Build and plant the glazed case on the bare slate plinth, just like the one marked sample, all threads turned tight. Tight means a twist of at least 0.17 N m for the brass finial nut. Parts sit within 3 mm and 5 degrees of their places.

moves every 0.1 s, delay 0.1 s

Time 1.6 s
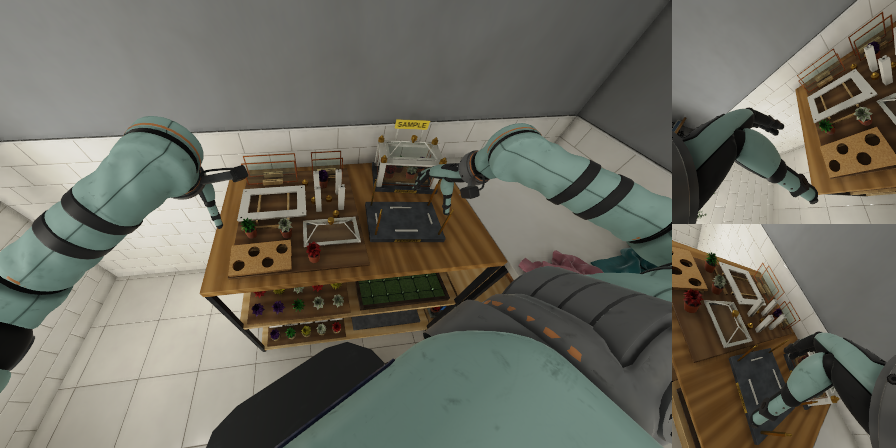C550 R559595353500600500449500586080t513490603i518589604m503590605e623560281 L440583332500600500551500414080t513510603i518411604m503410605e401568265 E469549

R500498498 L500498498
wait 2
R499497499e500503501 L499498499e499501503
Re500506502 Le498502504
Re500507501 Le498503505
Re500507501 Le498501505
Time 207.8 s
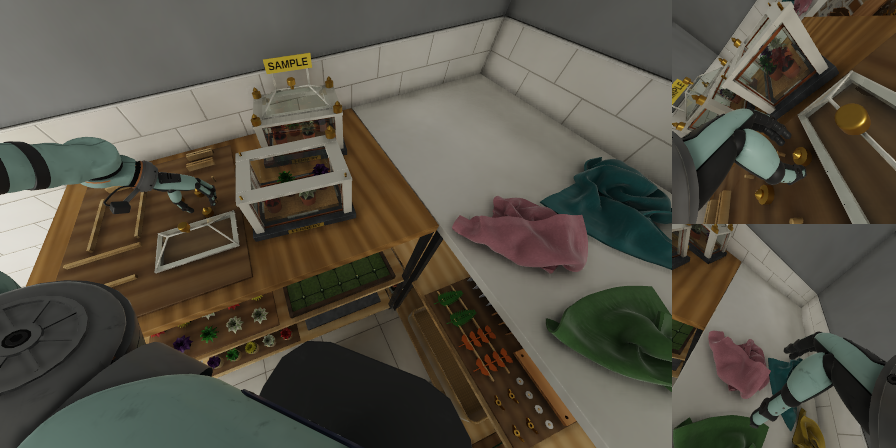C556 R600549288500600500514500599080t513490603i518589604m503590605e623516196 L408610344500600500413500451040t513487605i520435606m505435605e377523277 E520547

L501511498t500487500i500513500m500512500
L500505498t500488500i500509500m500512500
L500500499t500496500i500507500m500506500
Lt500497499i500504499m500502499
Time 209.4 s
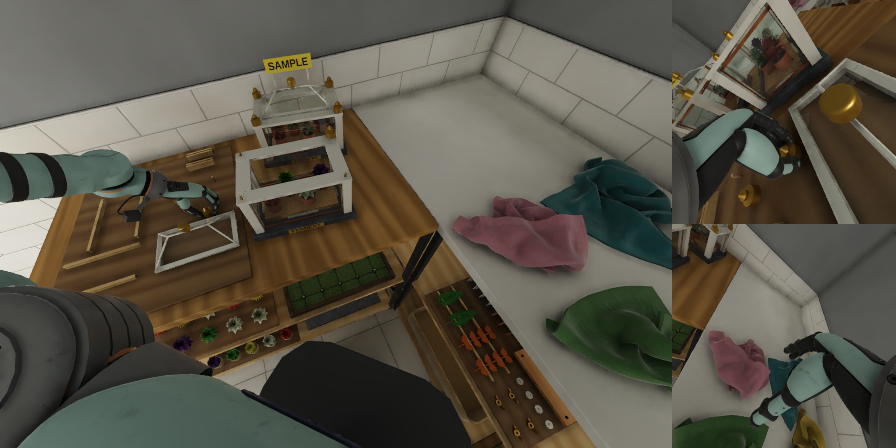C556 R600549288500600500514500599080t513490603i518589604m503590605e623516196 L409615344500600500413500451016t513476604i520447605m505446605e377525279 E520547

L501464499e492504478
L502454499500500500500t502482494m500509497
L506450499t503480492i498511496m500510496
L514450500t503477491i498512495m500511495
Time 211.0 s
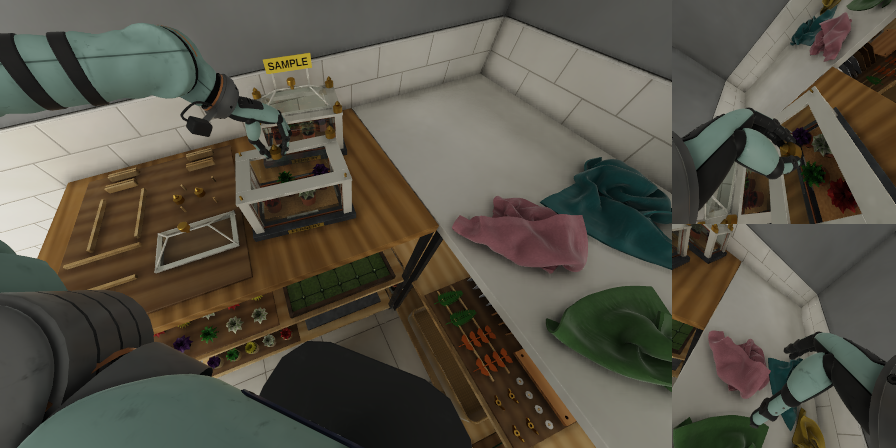C556 R600549288500600500514500599080t513490603i518589604m503590605e623516196 L471573346500600500413499451016t513475604i521447606m506446605e390516297 E520547

L552500490
L551502490
L547504491
L541507492501501499500
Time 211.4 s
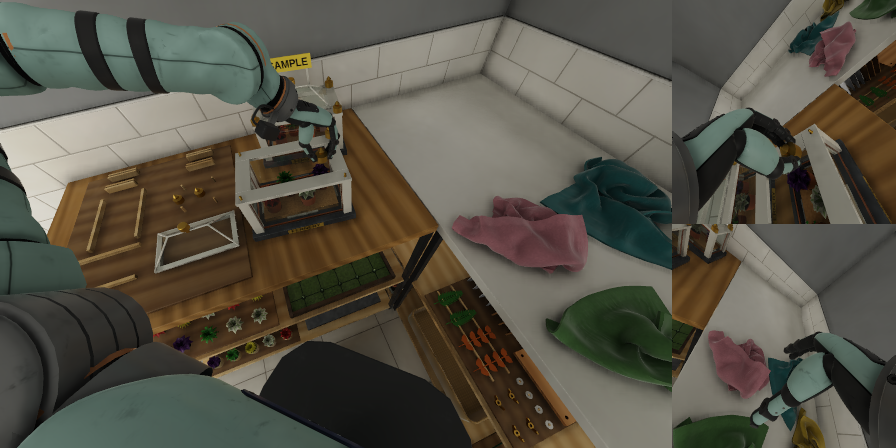C556 R600549288500600500514500599080t513490603i518589604m503590605e623516196 L491574343499600500413499451016t513475604i521447606m506446605e401513307 E520547

L525512494
L508515497
L500509499t502480492i497512495m499510495
L498502500t502484495i498509497m499508497
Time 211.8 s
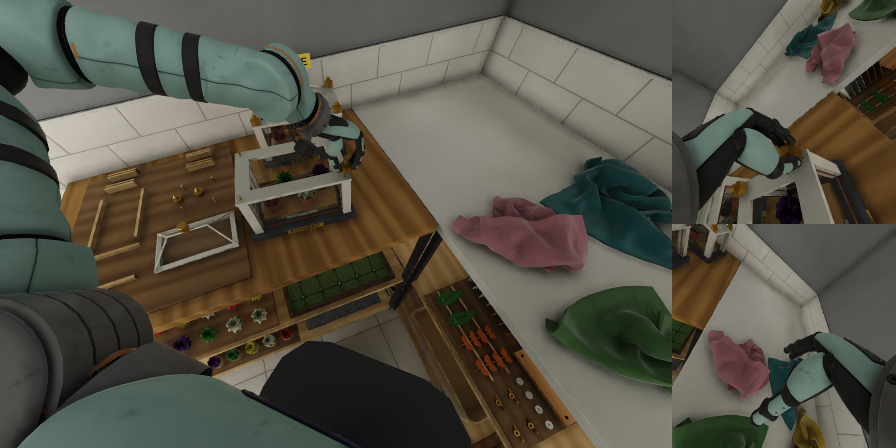C556 R600550288500600500514500599080t513490603i518589604m503590605e623516195 L501579341500600500412500452016t513475604i521447606m506446605e411513313 E520547

hold
Li498509497
hold
hold
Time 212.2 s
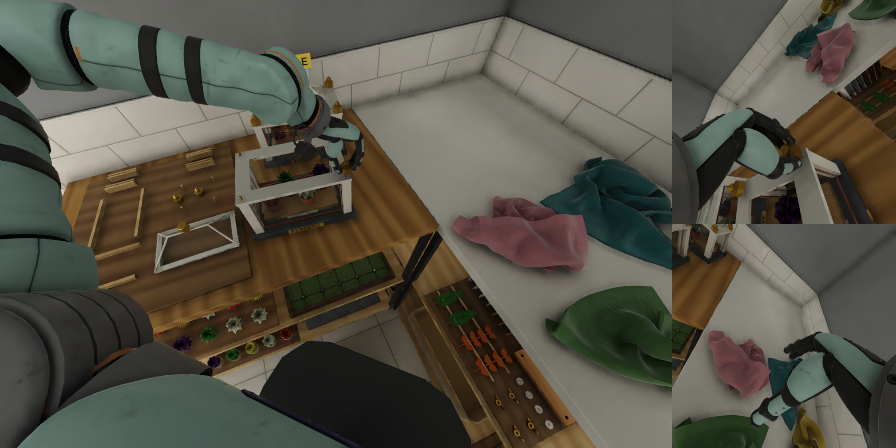C556 R600549288500600500514500599080t513490603i518589604m503590605e623516196 L501580341500600500412500452016t513476604i521447605m505446605e411514314 E520547

hold
L498498499
hold
hold
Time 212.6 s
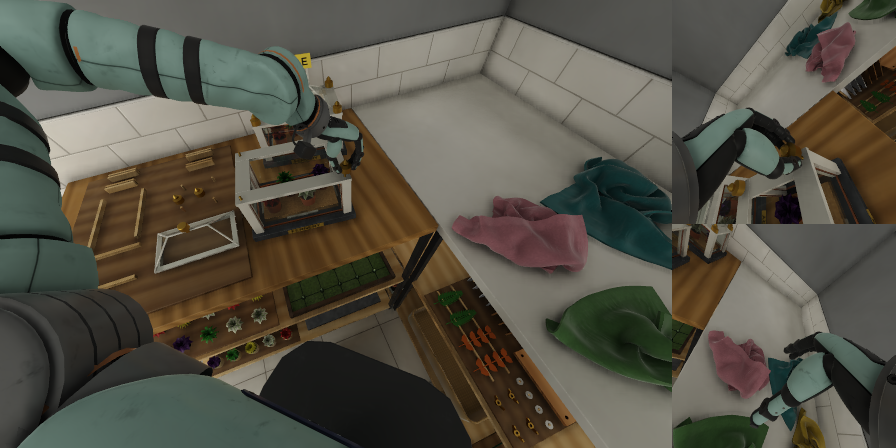C556 R600549288500600500514500599080t513490603i518589604m503590605e623516196 L501580341500600500412500452016t513476604i520447605m505446605e411514314 E520547

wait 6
L499501498
L498504498
L498505499
L499504499
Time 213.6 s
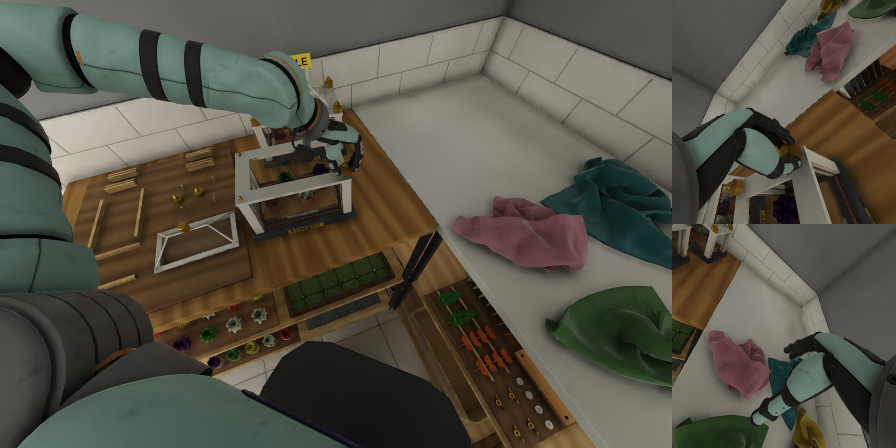C556 R600549288500600500514500599080t513490603i518589604m503590605e623516196 L500581341500600500412500452016t513476604i520447605m505446605e411514314 E520547

L500503499
L499503499t500483494m500507497e503499501
L499501499
Lt500481493i498511496m500508497
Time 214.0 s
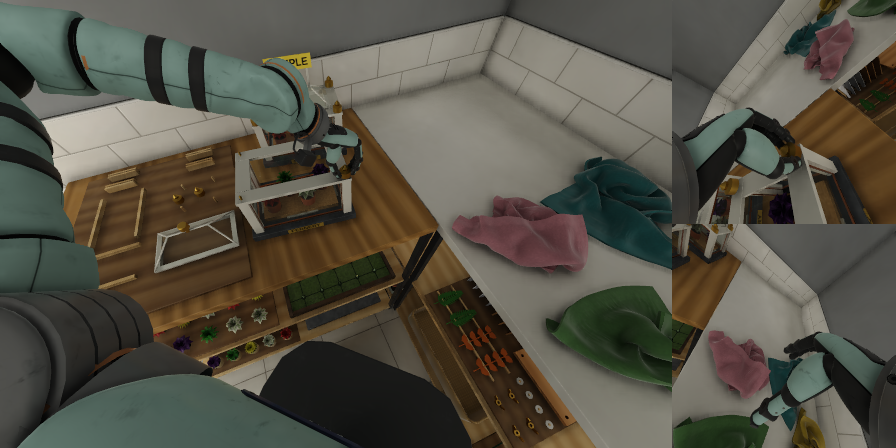C556 R600549288500600500514500599080t513490603i518589604m503590605e623516196 L500583341500600500412501452016t513476604i520447605m505446605e411514314 E520547

Lt501478492i498512496m500509497
Lt502476490i498513495m500510496
L499500499500503500500t501481494i498510497m500508497
L499500499500518501500t500494498i499503499m500503499e498513504
L499500500500535501500t500501500i500499500m500499500e494529508
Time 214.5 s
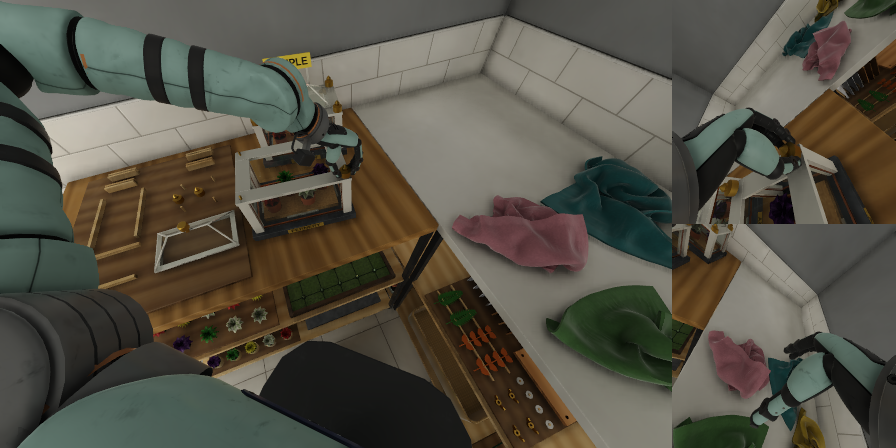C556 R600549288500600500514500599080t513490603i518589604m503590605e623516196 L500583341500600501410500457016t513475604i521448605m504446605e411514314 E520547

L499499500500532499500t500502500i500498500
L499499500500516499500t500502500i500498500m500498500
L499494499t499502500i500498500m500497500
L499485499t499505500i500493500m500494500
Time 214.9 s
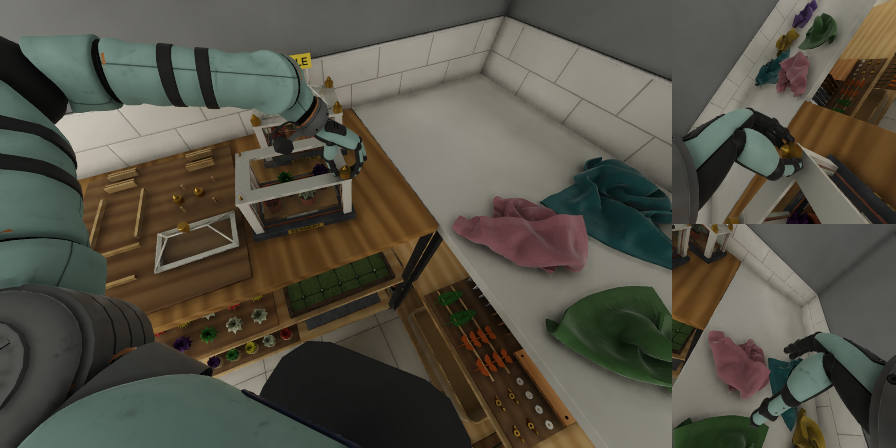C556 R600549288500600500514500599080t513490603i518589604m503590605e623516195 L500583341500600501400500491021t514478604i521445605m504445605e410523316 E520547

L499477506500497500500i499493500
L497473518500493500500t500508500i499491500m501492500
L496477530500489500500t500505500
L495487539500485500500t500504500
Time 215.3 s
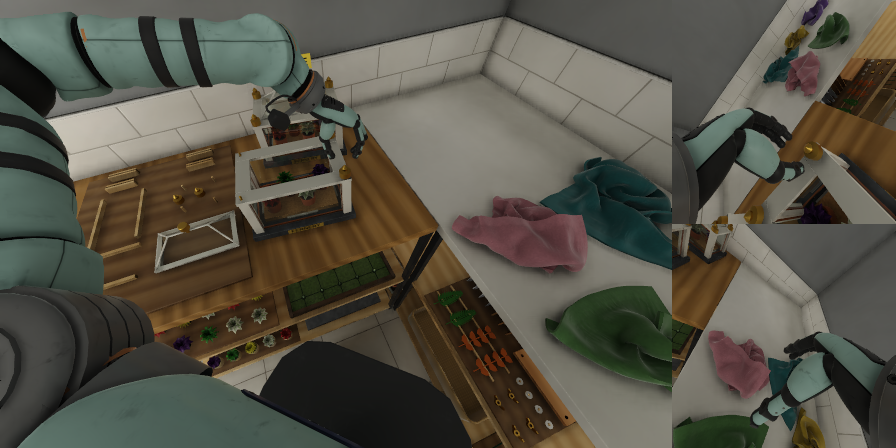C556 R600549288500600500514500599080t513490603i518589604m503590605e623516196 L499573347500600500401500484035t513484604i520436606m505437605e410520316 E520547

L494493543500483500500
L493494544500483500500
L493494544501483500500
L494495544501483500500e518500508
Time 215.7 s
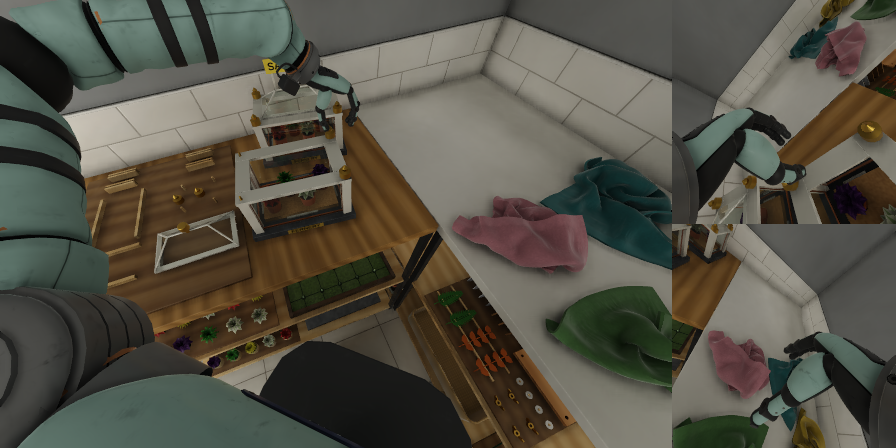C556 R600549288500600500514500599080t513490603i518589604m503590605e623516195 L497570366500600499408499460040t513487604i520434606m505435605e414520317 E520547

L494495544501482500500e521498508
L494494545501482500500
L494494543501483500500
L494495539502484500500
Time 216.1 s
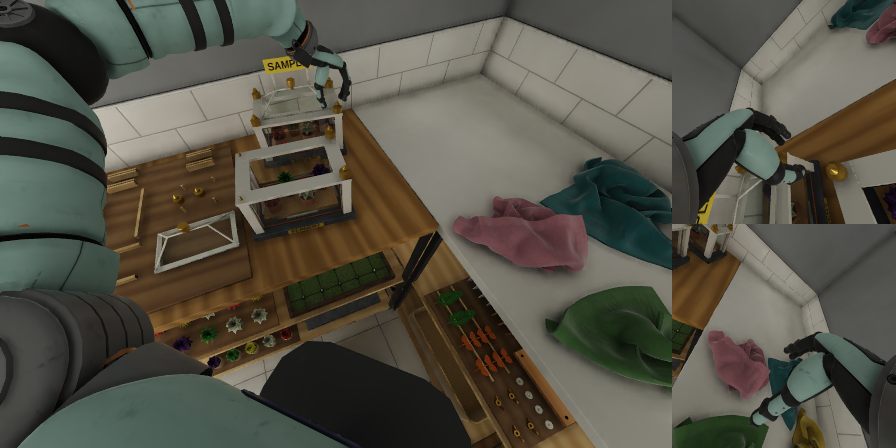C556 R600550288500600500514500599080t513490603i518589604m503590605e623516195 L495568387500600498422499438040t513487604i520434606m505435605e423520321 E520547

L495496532502487500500
L497497523501491500500
L498497513501494500500
L499498505
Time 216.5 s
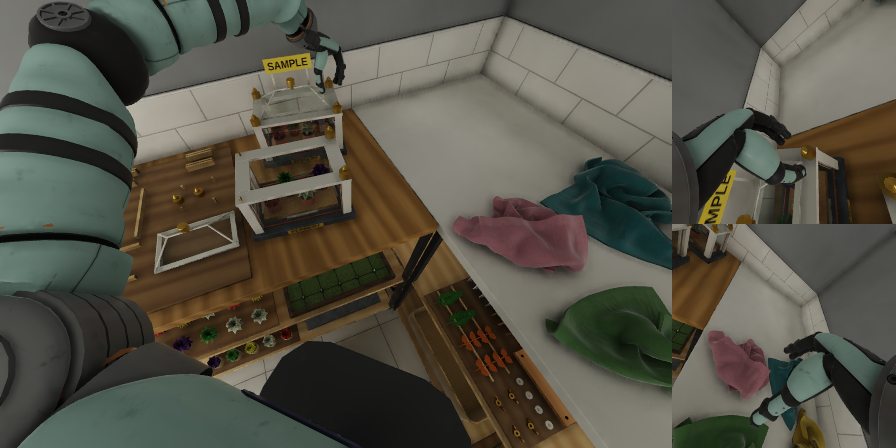C556 R600550287500600500514500599080t513490603i518589604m503590605e623516195 L493567399500600499434499425040t513487604i520434606m505435605e432522324 E520547

hold
hold
hold
B500498506
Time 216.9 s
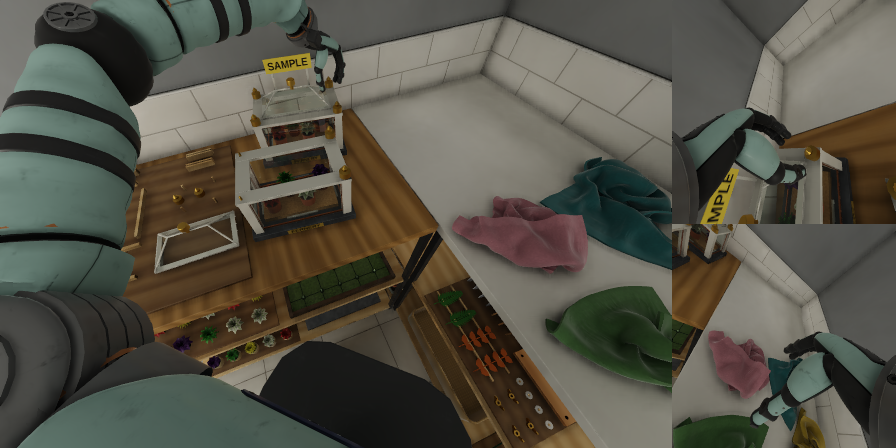C556 R600549287500600500514500599080t513490603i518589604m503590605e623517195 L493567400500600500435500424040t513487604i520434606m505435605e433522324 E520547

B501496517
B502493530
B503490541
B503488550
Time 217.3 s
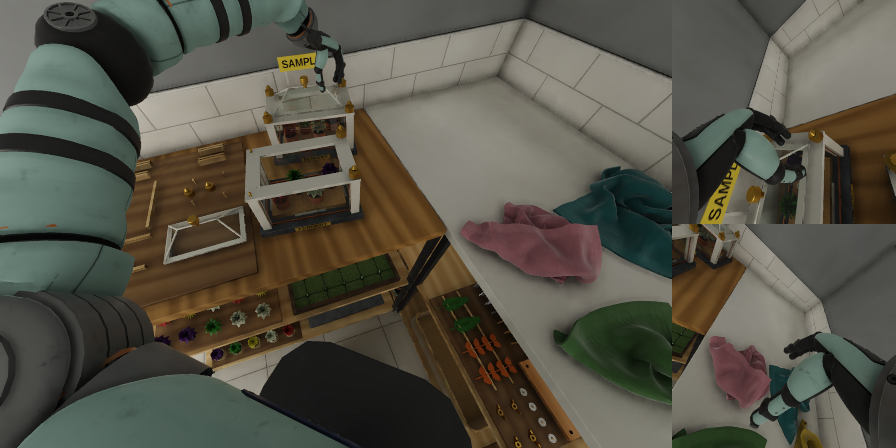C556 R600549288500600500514500599080t513490603i518589604m503590605e622516193 L493567400500600500435500424040t513487604i520434606m505435605e435522325 E520547

B504486559
B505484566
B505483571
B505482574
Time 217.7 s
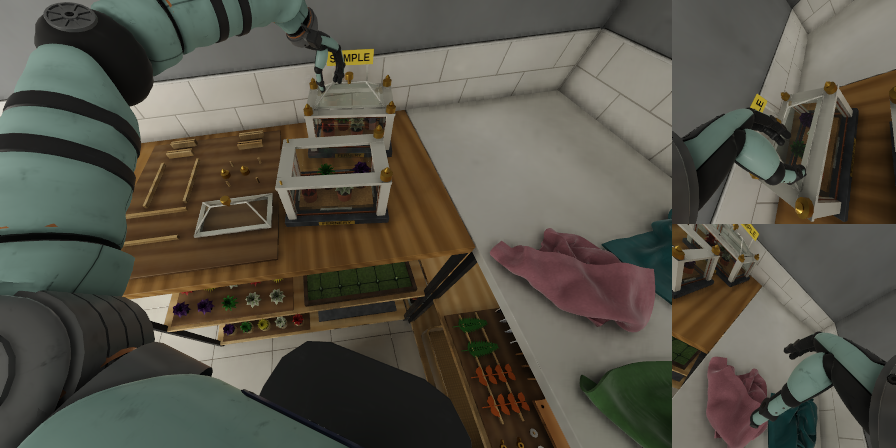C556 R600549288500600500514500599080t513490603i518589604m503590605e621516192 L493567400500600500435500424040t513487604i520434606m505435605e435522326 E520547

B505482575
B505482574
B505483570
B505484564
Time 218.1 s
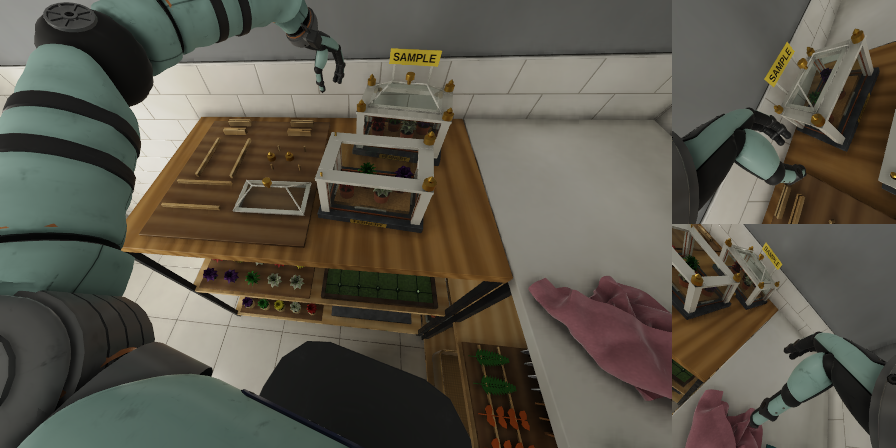C556 R600550288500600500514500599080t513490603i518589604m503590605e621516192 L493567400500600500435500424040t513487604i520434606m505435605e435522326 E520547

B504486557
B503489549
B503491539
B502493527
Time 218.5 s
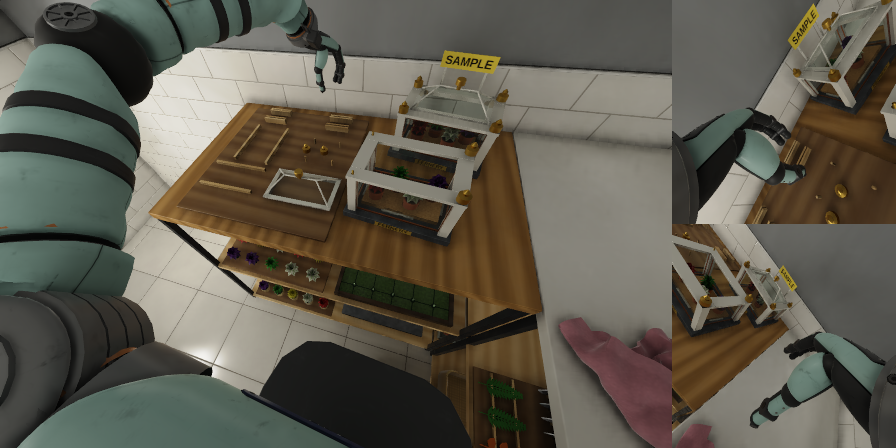C556 R600550287500600500514500599080t513490603i518589604m503590605e622516193 L493567400500600500435500424040t513487604i520434606m505435605e434522325 E520547

B501496515
hold
hold
hold
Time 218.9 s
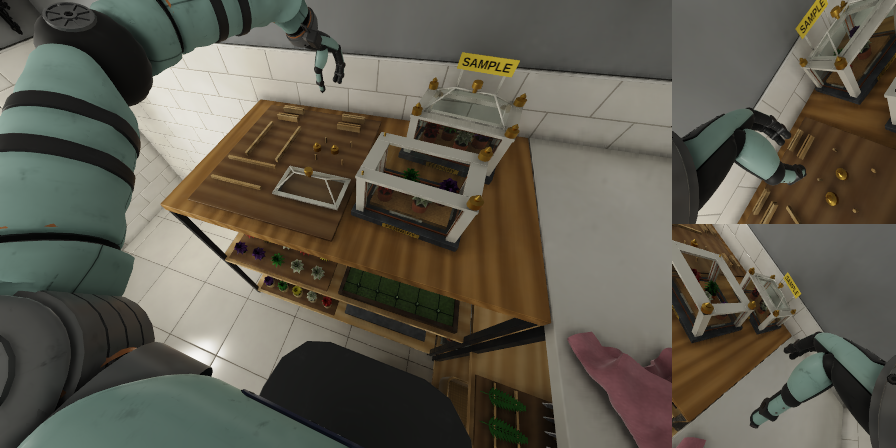C556 R600550287500600500514500599080t513490603i518589604m503590605e623517195 L493567400500600500435500424040t513487604i520434606m505435605e433522324 E520547

hold
hold
hold
hold
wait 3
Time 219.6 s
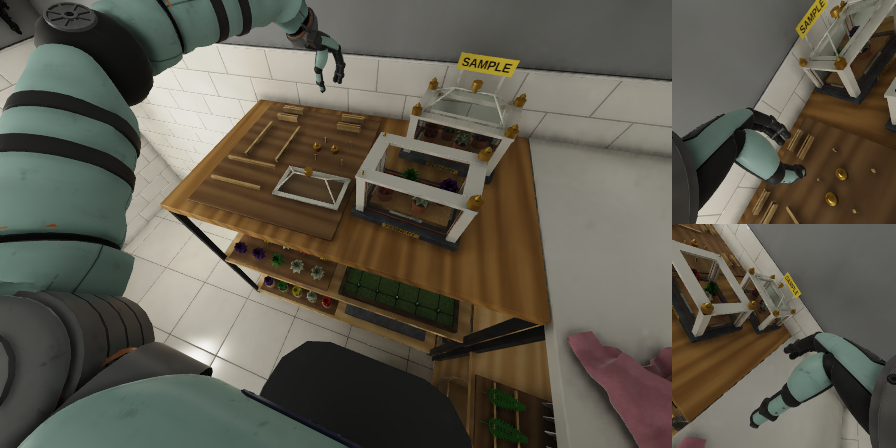C556 R600550287500600500514500599080t513490603i518589604m503590605e623516195 L493567400500600500435500424040t513487604i520434606m505435605e433522324 E520547

L498506498
L497515498
L497527499
L498537499
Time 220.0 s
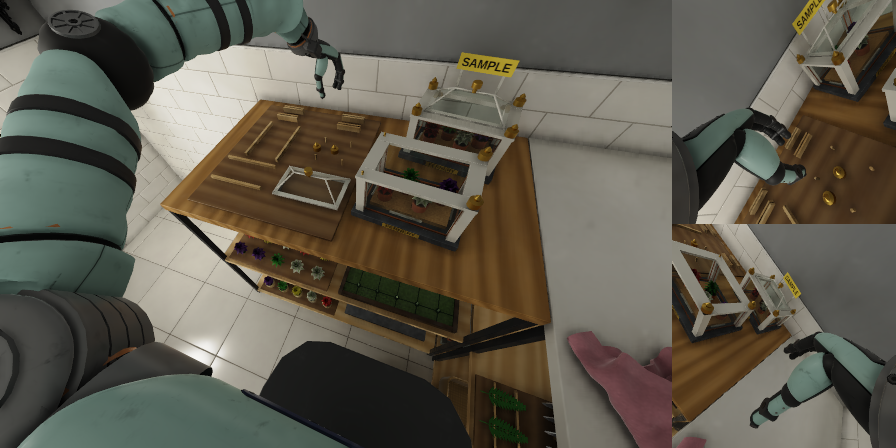C556 R600550288500600500514500599080t513490603i518589604m503590605e623517195 L493572400500600500435500424040t513487604i520434606m505435605e432524325 E520547

L499543499
L499546499
L499544499e506521504
L499539499
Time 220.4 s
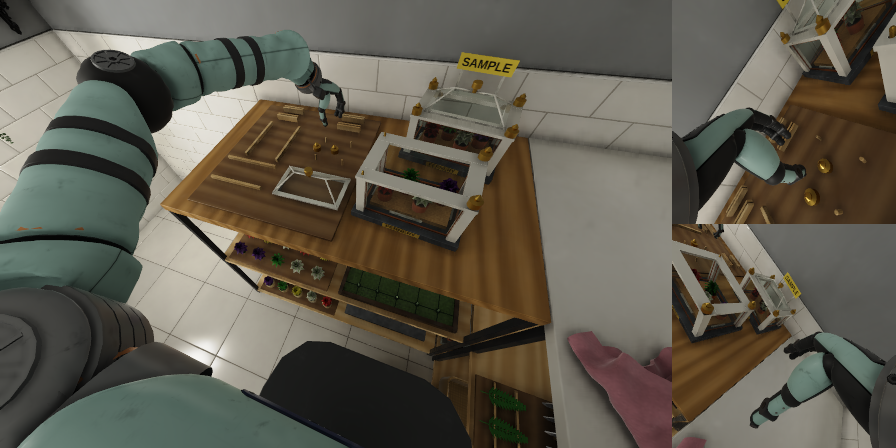C556 R600550287500600500514500599080t513490603i518589604m503590605e623516195 L493592400500600499435500424040t513487604i520434606m505434605e432533326 E520547

L499529498
L499518498
L499508499
hold
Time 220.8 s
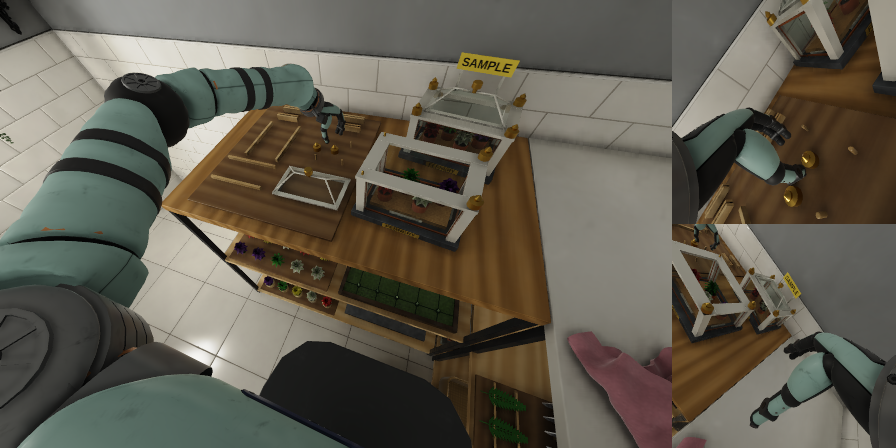C556 R600550287500600500514500599080t513490603i518589604m503590605e623517195 L492604400500600500435500424040t513487604i520434606m505434605e433539327 E520547

hold
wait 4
L499498498
hold
hold
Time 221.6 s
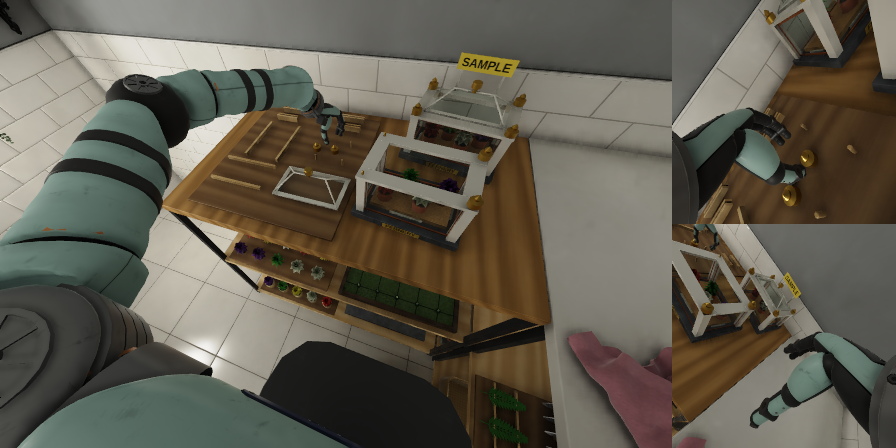C556 R600550287500600500514500599080t513490603i518589604m503590605e623517195 L492604400500600500435500424040t513487604i520434606m505434605e433540327 E520547

L500506498
L500513499
L499517499
L498518499t500497500i500503500m500502500
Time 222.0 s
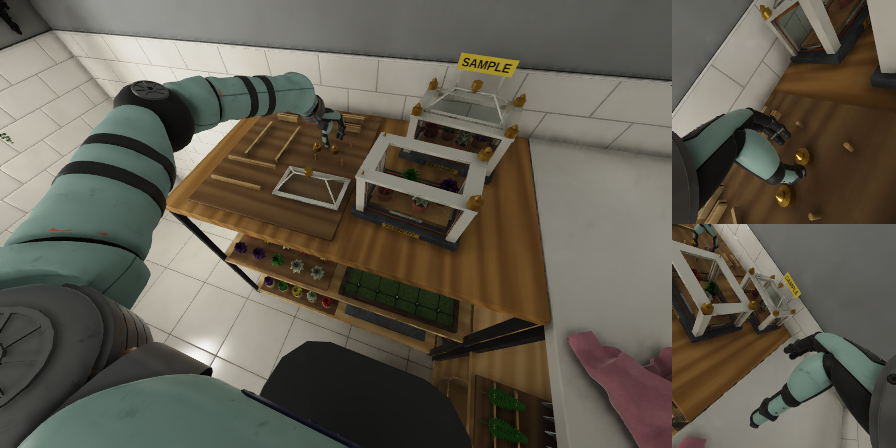C556 R600550288500600500514500599080t513490603i518589604m503590605e623517195 L492609400500600500435500424040t513487604i520434606m505434605e434542327 E520547

L499515499t500492500i500509500m500508500
L499511498t500488500i500512500m500512500
L499505498t500489500i500512500m500512500
Lt500491500i500506500m500505500
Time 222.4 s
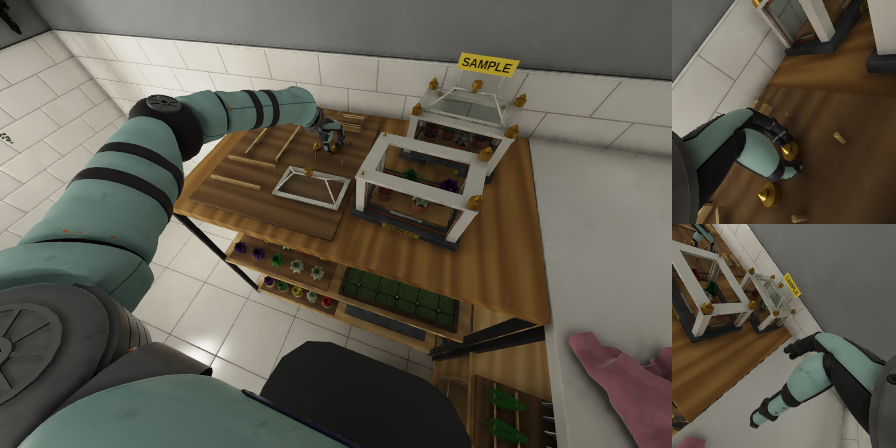C556 R600550287500600500514500599080t513490603i518589604m503590605e623516195 L492616400500600500435500424020t513477604i520444606m505445605e435547327 E520547

Lt500502500i500502499m500502500
Lt501492498i499506498m500504498
Lt502482493i498511496m499509496
Lt503474489i498514495m499511494
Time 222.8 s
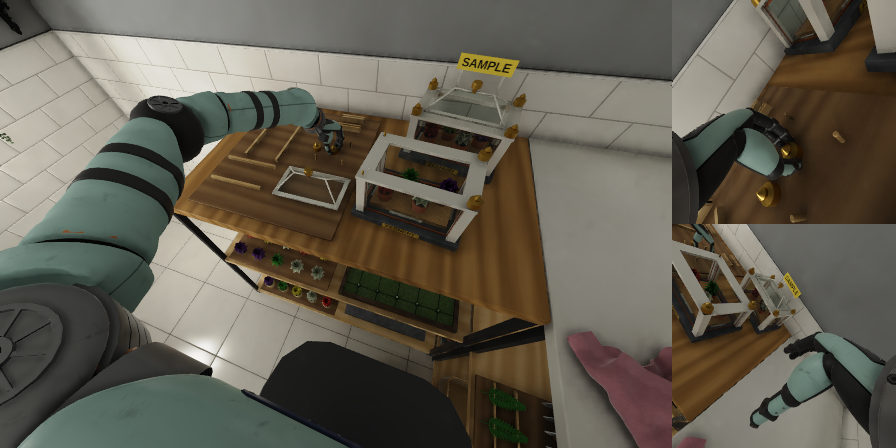C556 R600550287500600500514500599080t513490603i518589604m503590605e623517195 L492616400500600500435500424018t513477604i520446605m505446605e435547327 E520547

L500497499t503475490m499510495
L500488498i498515495m500511495
L501478497m500511496
L506466494e499477499
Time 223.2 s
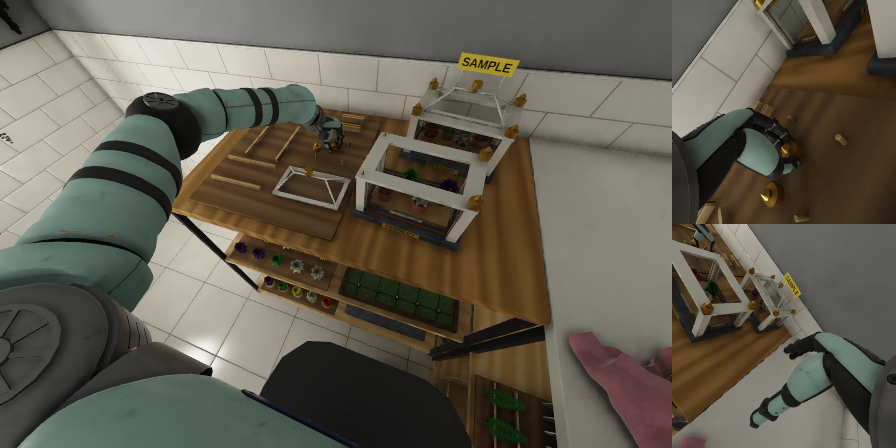C556 R600550287500600500514500599080t513490603i518589604m503590605e623516195 L492613400500600500435500424015t512475604i521446605m505448604e435545327 E520547

L512458488
L520458481
L528463476500501501500
L532466473
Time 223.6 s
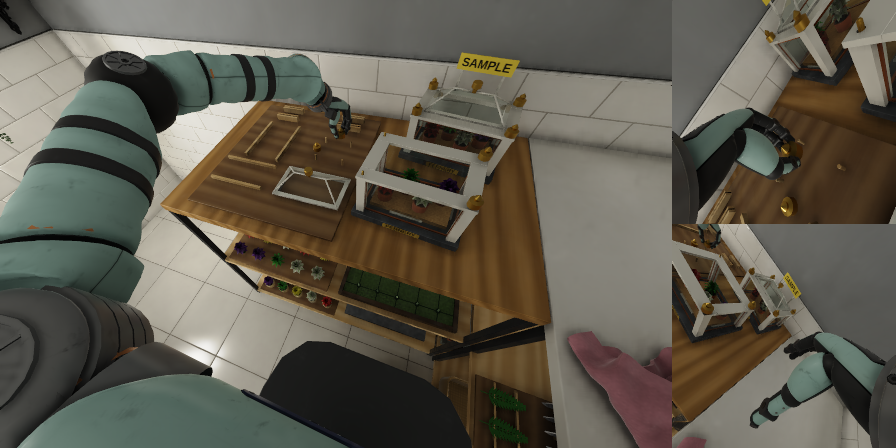C556 R600549287500600500514500599080t513490603i518589604m503590605e623517195 L499596394500600500435500424015t512475604i521446605m505448605e434533327 E520547

L533468472
L533469472e517475496
L533470471e518476495
L532473472e519481495
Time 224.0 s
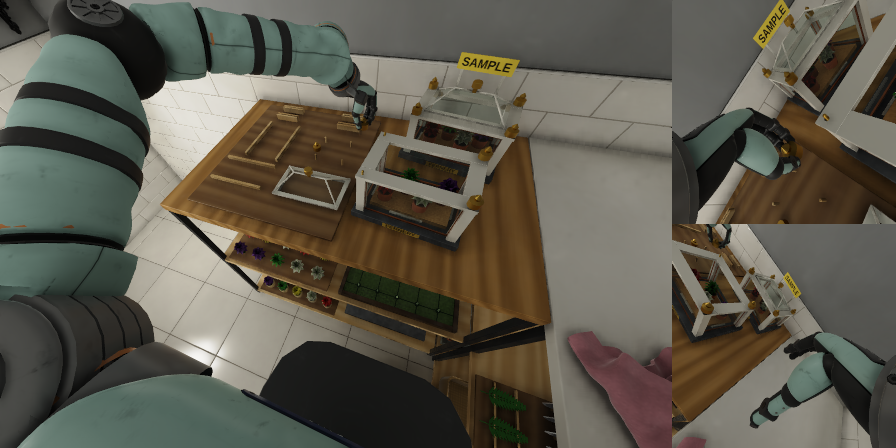C556 R600549287500600500514500599080t513490603i518589604m503590605e623516195 L514583382500600501434500425015t512475604i521446605m505448605e438521325 E520547

L529479476e518485495
L518495484
L506508493
L500510498
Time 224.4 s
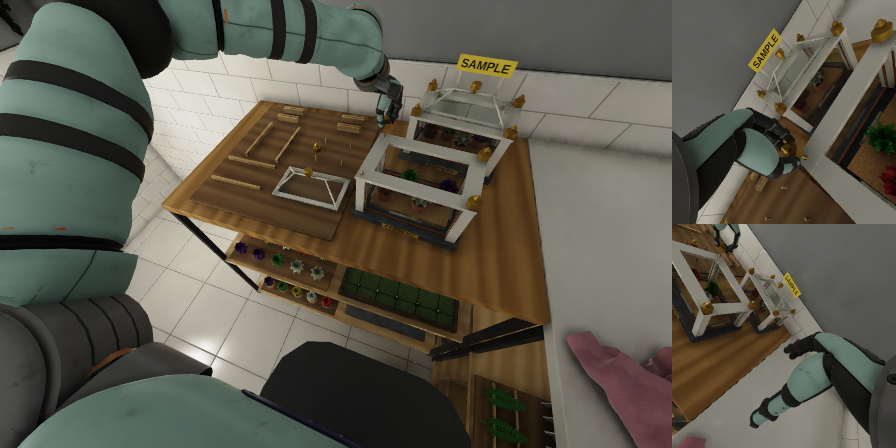C556 R600550288500600500514500599080t513490603i518589604m503590605e623517196 L525578374499600500434500425015t512475604i521446606m505448605e445514323 E520547

hold
hold
hold
hold
